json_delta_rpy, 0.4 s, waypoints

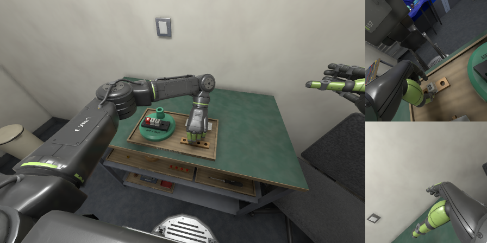R 458 -260 356, 67 72 -18, 73 -68 3, 96, tips 15 -12 123, 21 106 124, 4 106 125, -13 107 122, -28 104 102. L 434 42 59, 0 0 -100, 100 -3 0, 20, tips 15 -23 124, 15 -71 125, 6 -44 74, -10 -40 66, -21 -39 59. Base. Camera 101 14 515, 67 14 -73, 20 -98 0

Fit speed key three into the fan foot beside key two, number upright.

{"right": {"rotation": {"roll": 0.1, "pitch": -0.1, "yaw": 0.0}}, "left": {"position": {"x": 0.1, "y": -0.3, "z": -15.5}, "rotation": {"roll": 0.0, "pitch": -0.1, "yaw": 0.0}, "thumb": {"thumb_x": 0.1, "thumb_y": -0.2, "thumb_z": 0.0}, "index": {"index_x": -0.2, "index_y": 0.2, "index_z": 0.0}, "middle": {"middle_x": -0.1, "middle_y": -0.1, "middle_z": 0.2}, "ring": {"ring_x": 0.0, "ring_y": 0.0, "ring_z": 0.2}, "little": {"little_x": 0.6, "little_y": 0.0, "little_z": -0.4}}, "base": {"forward": -0.1, "left": -0.2, "turn_left": 0.0}}
